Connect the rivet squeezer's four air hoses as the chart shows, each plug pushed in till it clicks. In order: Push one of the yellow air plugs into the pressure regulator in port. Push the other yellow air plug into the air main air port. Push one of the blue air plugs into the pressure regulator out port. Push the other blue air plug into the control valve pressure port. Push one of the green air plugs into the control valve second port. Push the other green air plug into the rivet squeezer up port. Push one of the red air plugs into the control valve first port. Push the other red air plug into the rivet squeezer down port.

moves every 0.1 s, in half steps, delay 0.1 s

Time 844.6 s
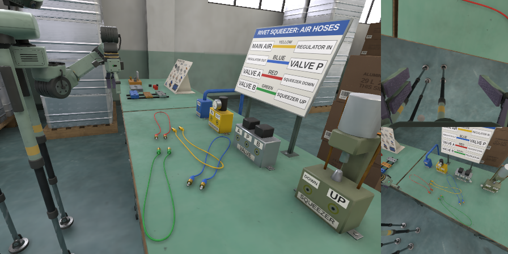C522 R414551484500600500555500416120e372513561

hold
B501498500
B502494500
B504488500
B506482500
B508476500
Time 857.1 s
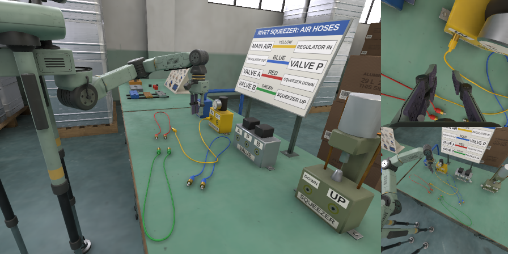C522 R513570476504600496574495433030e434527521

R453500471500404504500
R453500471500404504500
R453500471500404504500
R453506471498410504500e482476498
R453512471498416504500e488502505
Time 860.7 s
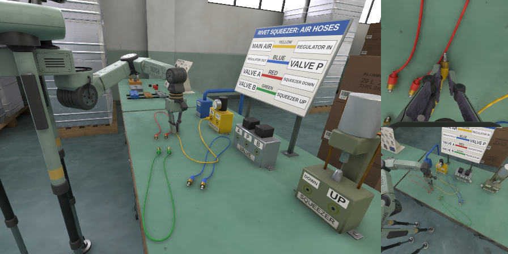C522 R489588462500600500584500554013e424523525

R502448516500504500500
R504434534502510500500
R506432554500530502500
R508436572500552502500
R509456584500574500500
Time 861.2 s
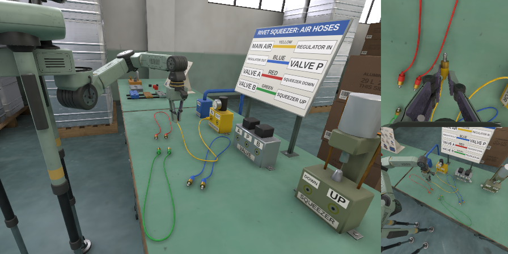C522 R490575469500600500590500544013e419519526

R509478586502586500500
R509494588502594500500e477528514
R509500588502594500500e475510509
R511502585502592500500e479510508
R513504587502594500500e480498504
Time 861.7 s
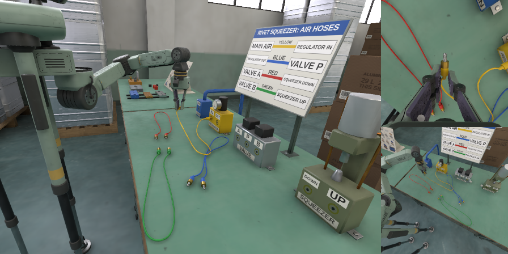C522 R492568492500600500595500469013e412525530

R517516585500590500500e488508505
R524526580500584500500e503524506
R537534566502562500500
R548538551502542500500
R541530530502520498500
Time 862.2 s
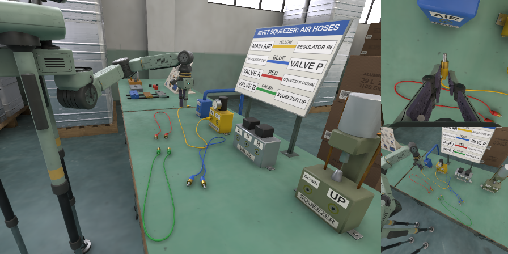C522 R499574515499600499543500410013e414531531

R528520515
R515508505
hold
hold
R500500500
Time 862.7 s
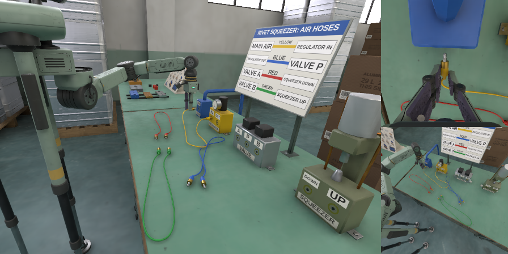C522 R505578518500600500538500408013e416532530

hold
hold
R506500503500502500500
R513500509500504500500
R519500510
R519500510
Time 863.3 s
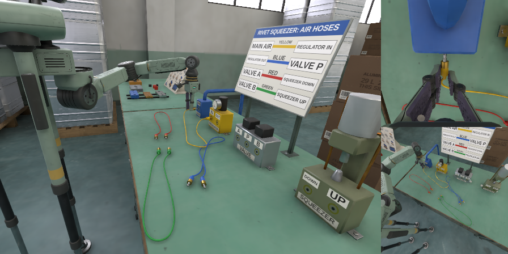C522 R507578519500600500537500407013e418532530

R521500510
R521500508
R523500510
R523500510
R521502508
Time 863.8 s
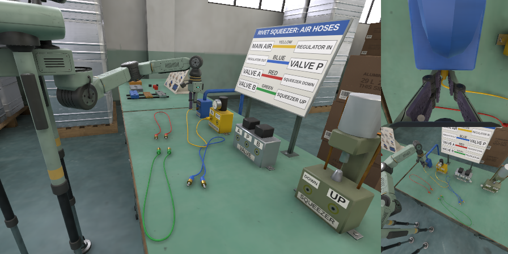C522 R511578521499600499537500407013e423532528

hold
R506502503
R498502500
R496502498
hold
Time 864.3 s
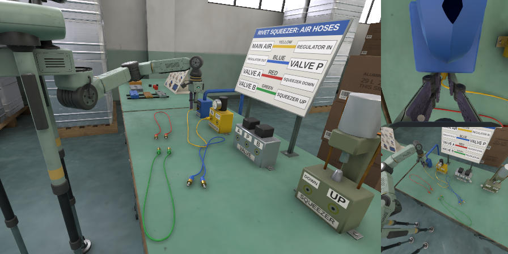C522 R511578521500600500537500407013e423532528

hold
R498500498500500500516
hold
hold
hold
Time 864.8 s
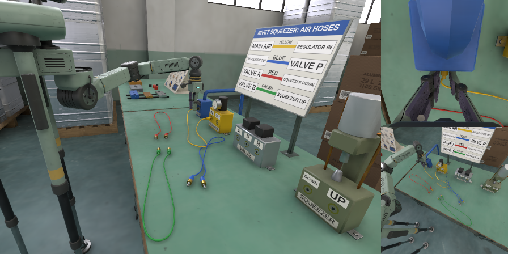C522 R511578521501600500537500407021e422532528

hold
hold
hold
hold
R498490500
R494478499
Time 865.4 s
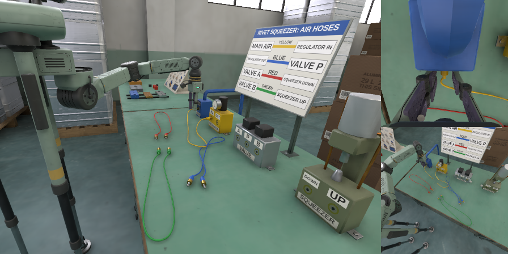C522 R511578521500600500537500407029e422532528

R485466494500496500500
R476462484500490500500
R473472471500466500500
R474488463500440502500
R477496454498416502500
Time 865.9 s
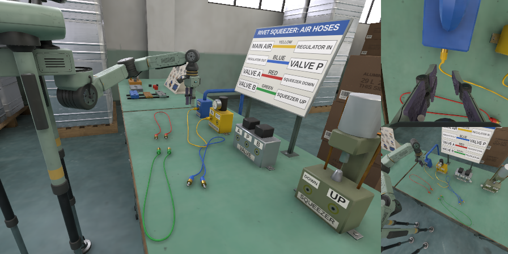C522 R506570517501600500553500415029e418528529

R479500452498400500500
R481500452500394500500
R483500452500394500500
R485500451498394500500
R485500451498392500500
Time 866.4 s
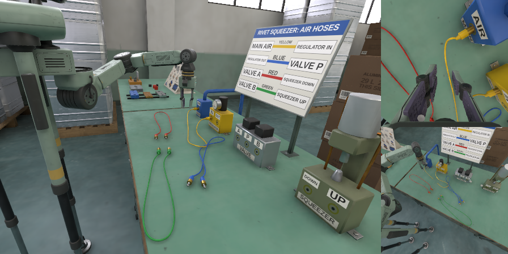C522 R500570503500600501600500493029e414522528

R485500451498394500500
R485500449498392500500e500490496
R485500451500394500500e504498498
R487500451500392500500e508504499
R487498449498392500500e508508501
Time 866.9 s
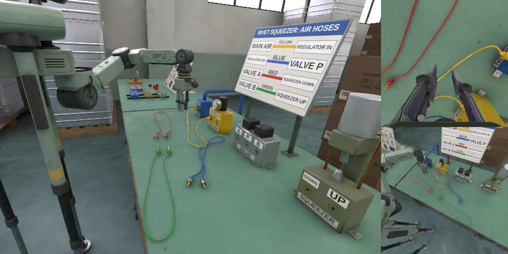C522 R496570490500600501560499580029e413516526

R487500449498392500500e510504499
R485502449500390500500e510498497
R485500449500390500500e512496495
R485498449498390500500e516504496
R487500451498394500500e517502494
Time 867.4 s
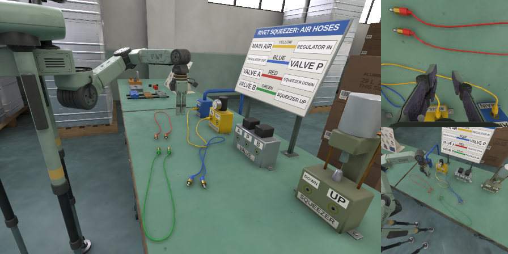C522 R492570476500600501464500593029e416516525

R487500451498394500500e517502494
R487500449500394500500e517492490
R485502451500398500500e519496492
R485504449500402500500e523502492
R487510455498426500500e525512493
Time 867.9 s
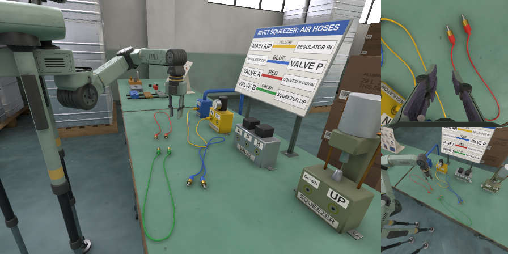C522 R488570463501600501403500523029e421515523

R488516459498452500500e521508494
R493514469498478500500
R494508481
R497504492500498502500
R500502498
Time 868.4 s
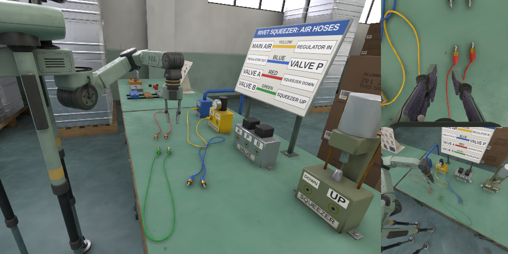C522 R486573454500600500400500492029e426516522

hold
hold
hold
B499498500
B498494500
B498488500
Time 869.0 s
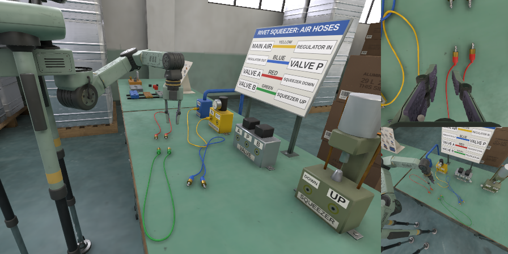C522 R486573454500600500400500492029e426516521

B497483500
B495479500
B494475500
B494471500
B493467500
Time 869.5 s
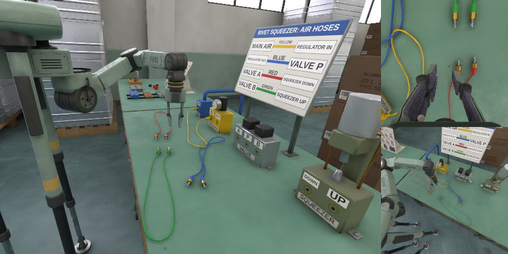C522 R490573442500600500400500492029e430516509

B492464500
B492462500
B491460500
B491458500
B491458500
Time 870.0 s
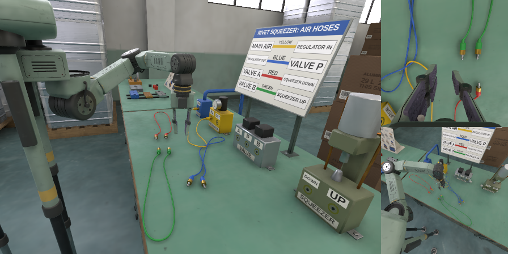C522 R498573422500600500400500492029e438516489

B491457500
B490456500
B490457500
B491458500
B492460500
